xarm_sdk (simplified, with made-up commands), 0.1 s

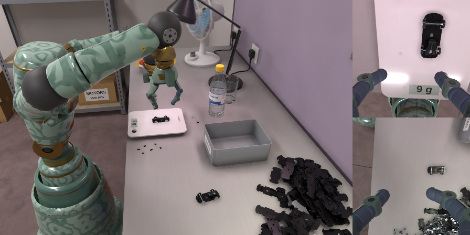R 417 -321 297, -1 8 -100, 97 24 1, 31, tips 0 -24 96, 0 18 95. L 400 41 106, 0 0 -100, 0 -100 0, 41, tips 0 26 96, 0 -26 97. Camera 381 -849 619, 9 82 -56, 99 -12 -2
right.set_servo_cartesian([417.2, -320.8, 296.9, 179.6, -4.4, 104.2])
right.set_gripper_position(318)
right.move_thumb(0.0, -24.3, 96.2)
right.move_index(0.0, 17.6, 95.3)
left.set_servo_cartesian([400.1, 40.8, 106.0, 179.8, 0.1, -0.3])
left.set_gripper_position(417)
left.move_thumb(0.0, 25.9, 96.5)
left.move_index(0.0, -25.8, 96.6)

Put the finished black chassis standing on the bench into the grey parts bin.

right.set_servo_cartesian([437.3, -326.9, 297.1, 179.5, -5.4, 87.2])
right.set_gripper_position(412)
right.move_thumb(0.0, -25.8, 96.9)
right.move_index(0.0, 25.3, 96.9)
left.set_servo_cartesian([404.5, 83.1, 124.3, 179.8, 0.1, -0.3])
left.move_thumb(0.0, 25.5, 96.4)
left.move_index(0.0, -26.5, 96.6)
